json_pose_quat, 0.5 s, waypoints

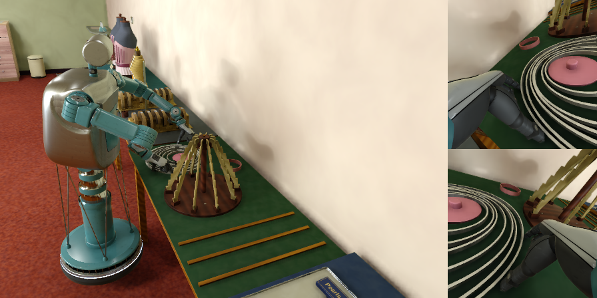R 380 30 12, 9 33 -94, 96 -27 0, 72, tips 15 -12 123, 15 106 124, 6 43 74. L 478 376 12, -9 -33 -94, -96 27 0, 72, tips 15 12 123, 15 -105 123, 6 -43 75. Base. Camera 658 -1591 950, 3 90 -44, 100 -1 4
{"right": {"position": [0.380, 0.030, 0.012], "rotation": [0.105, -0.786, -0.594, -0.136], "gripper": 0.072, "thumb": [0.015, -0.012, 0.123], "index": [0.015, 0.106, 0.124], "middle": [0.006, 0.043, 0.074]}, "left": {"position": [0.478, 0.376, 0.012], "rotation": [0.138, 0.594, -0.785, 0.104], "gripper": 0.072, "thumb": [0.015, 0.012, 0.123], "index": [0.015, -0.105, 0.123], "middle": [0.006, -0.043, 0.075]}, "base": [0.000, 0.000, 0.000]}

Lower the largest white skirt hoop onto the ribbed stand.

{"right": {"position": [0.381, 0.036, 0.023], "middle": [0.006, 0.044, 0.075]}, "left": {"position": [0.476, 0.372, 0.023], "rotation": [0.138, 0.594, -0.786, 0.103], "thumb": [0.016, 0.012, 0.123], "index": [0.016, -0.105, 0.124]}}
